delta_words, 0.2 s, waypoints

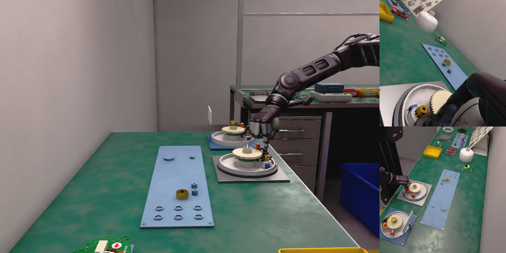R 211 265 837, -6 97 -22, -79 -18 -58, 0, tips 17 37 68, 15 38 104, 5 37 63, -8 34 56, -19 32 50. Base. Camera 332, 0 24 97, 100 1 0

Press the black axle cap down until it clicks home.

R right 1 up 8 away 1 tipright 1t500500500i499503501m500500500r500500500l500500500 B500500500
